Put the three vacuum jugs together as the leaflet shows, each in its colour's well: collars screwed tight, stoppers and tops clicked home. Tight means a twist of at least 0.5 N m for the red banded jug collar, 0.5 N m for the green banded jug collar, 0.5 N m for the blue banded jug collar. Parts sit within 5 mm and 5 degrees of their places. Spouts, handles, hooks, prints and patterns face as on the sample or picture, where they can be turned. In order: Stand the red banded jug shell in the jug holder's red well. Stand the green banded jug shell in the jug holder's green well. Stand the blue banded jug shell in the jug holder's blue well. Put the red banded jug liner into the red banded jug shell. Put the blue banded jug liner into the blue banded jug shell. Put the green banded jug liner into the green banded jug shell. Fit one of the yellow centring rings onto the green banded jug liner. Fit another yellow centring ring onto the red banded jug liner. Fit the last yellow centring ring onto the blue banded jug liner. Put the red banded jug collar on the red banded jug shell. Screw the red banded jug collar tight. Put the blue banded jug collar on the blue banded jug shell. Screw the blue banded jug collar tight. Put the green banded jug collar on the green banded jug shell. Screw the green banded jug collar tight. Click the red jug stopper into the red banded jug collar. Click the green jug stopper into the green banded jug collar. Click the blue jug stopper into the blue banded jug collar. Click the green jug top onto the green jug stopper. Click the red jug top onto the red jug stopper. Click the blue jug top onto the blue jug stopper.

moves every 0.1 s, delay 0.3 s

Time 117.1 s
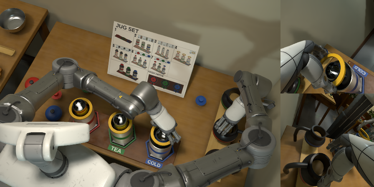C565 R599839370500600500426500433097t509494634i525608636m507608636r489608632e589748318 L523822354503600501423502564094t510503634i526394636m507393635r489453560e424788404

L499520500t500479501i498510502
L499519499t500479502m500511500
L498514499t500479502
L498508499t500479501
L499504500t500484501i499507501m500508500
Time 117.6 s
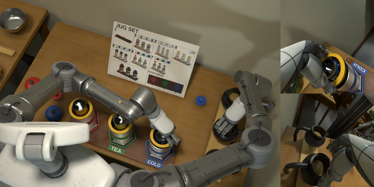C565 R599839370500600500426500433097t509494634i525608636m507608636r489608632e589748318 L523831354504600503423501564094t510503634i525394636m507393635r489453560e422792401

Lt500495500i500502500m500503500
Lt500501500i500499500m500499500
L498499499
Li500499500m500499500
Lt500500501i500499500m500499500
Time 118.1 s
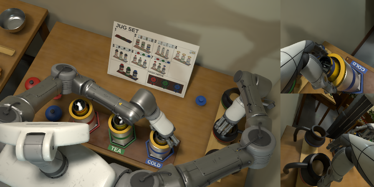C565 R599839370500600500426500433097t509494634i525608636m507608636r489608632e589748318 L523834354504600503423501564096t510505633i526393636m507392635r489453560e422793400

Lt500502500i500498500m500497500
Lt500503500m500497500
Li500499500m500497500r500501503
Lt500502499i500499499r500503507
Li500498499r500503507
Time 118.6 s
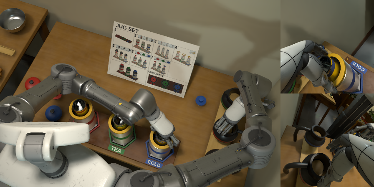C565 R599839370500600500426500433097t509494634i525608636m507608636r489608632e589748318 L523834354504600503423501564102t509507634i526390636m507389635r489453560e421793400

Lt500502499r500502506
Lt500501500r500501504
Lt500501500r500500502
hold
hold
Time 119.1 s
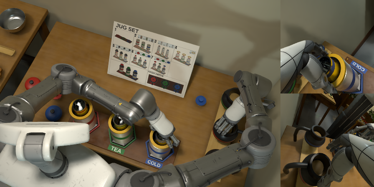C565 R599839370500600500426500433097t509494634i525608636m507608636r489608632e589748318 L523834354504600503423501564104t509510633i525392636m507387635r489457569e421793400

hold
L498499500
hold
L498499500
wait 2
Li500495498
Ri500501500r500498500 Li500494498
Rt500498500i500502500m500501500r499479499
Rt500497500i500503500m500503500r499448481 Li500496499
Rt499496499i500503499m500504499r500441455 Lr500500501
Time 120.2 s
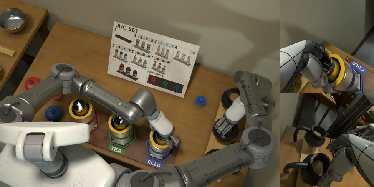C565 R599839370500600500426500433098t509494634i525608636m507608636r489608632e589748318 L523834354504600503423501564104t509510633i525391636m507387635r489456570e421793401

Rr501464448
Rm500502500r502488466
Rr501498487
Ri501504499r501499493
Rt501505501i501502499m500498500r500500495
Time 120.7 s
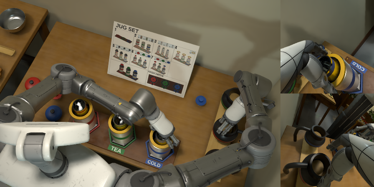C565 R599839370500600500426500433104t509490633i525609636m507612635r489544579e589748318 L523834354504600503423501564104t509510633i525387635m507387635r489456571e421793401

R498499499i501498500m500495500r500501497
R498500499t500510502i500498500r500501498
R499501499500504500500t500501500i500505499m500499500r500500499
R499502499500509500500t500503500i500504498m500498500
R498506499500513500500t501504499i500499498m500494500r500500501e498504502
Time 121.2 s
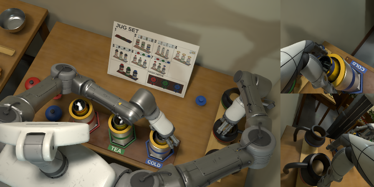C565 R599839370500600500426500433094t510496634i525604637m507608635r489544571e589748318 L523834354504600503423501564104t509510633i525387635m507387635r489456571e421793401

R498512498500514500500t501508500i500494499m500491500
R498517498500510500500t502509500m500490500
R498519498t502510500i500494499m500490500
R498515500500501499500t501506500i500492500m500489500
R498511499t500501500i500501500m500499500
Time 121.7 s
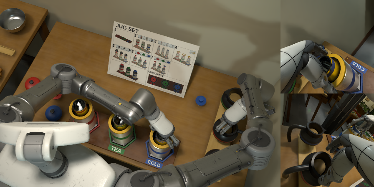C565 R599845369500600500414500449080t511504634i525601636m507599635r489544572e589751317 L523834354504600503423501564104t509510633i525387635m507387635r489456571e421793400

R499506499t501518500i500494501m500492499r500500498
Rt502534497i499486501m500485498r500500497
Rt503544493i499480500m499480497r500500497
Rt503542493m499479497r500500497
Rt503542493i498479499m499478497r500500497
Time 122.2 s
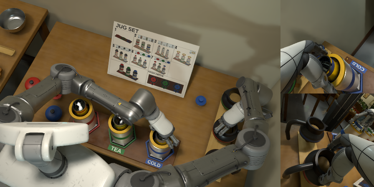C565 R599849369500600500413500450076t511506634i526598636m507598635r489544570e587755318 L523834354504600503423501564104t509510633i525387635m507387635r489456571e421793400

Rt503542493r500500497
R498500499t503542492r500500497 L498498500
R498495499t503542492i498480499r500501497 L498494500
R498488499t503542492m500478497r500501497 L496488501
R497476500500500500500t503542492r500501497 L493480505
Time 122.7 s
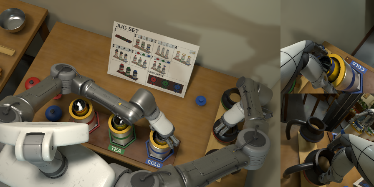C565 R599849369501600500413501450075t511507634i526597636m506598635r489544565e587755318 L522834354504600503423501564104t509510633i525387635m507387635r489456571e421793401

R495466499500501500500t503542492e507481495 L488474509
R489456499500502500500t503542492r500501498e509473491 L479470516
R483449500500503500500t503542492e509470488 L472470523
R473449502500505500500t503542492r500501499e507469488 L464475532
R463454503500506501500t503542492 L458483537e455482517
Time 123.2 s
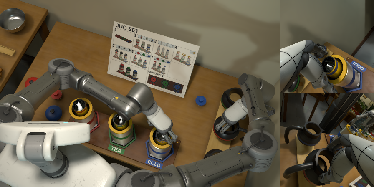C565 R597837369501600500413501451075t511507634i526597636m507598635r489545561e591745313 L518823358504600503423502564104t509510633i525387635m507387635r489456571e417788406

R455462504500508501500t503542492 L455490539499500501500e451486514
R450469504500509501500t503542492 L455495540
R446473505500510501500t503542492 L455496541
R442474505500511501500t503542492e500485497 L453496543
R440474505500512501500t503542492e499485501 L451496543500500502500
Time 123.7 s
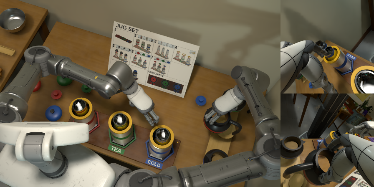C565 R578815371501600500408501462074t511507634i526597636m507598635r489546560e594731305 L497815377504600502423502564104t509510633i525387635m507387635r489456571e394779414

R439474505500512501500t503542492e498486504 L451496543
R441475505500511501500t503542492 L452496543
R444476505500511501500t503542492 L452496544
R443477505500511501500t503542492 L454496542499500501500
R440478505500511501500t502542492e494487516 L455496540
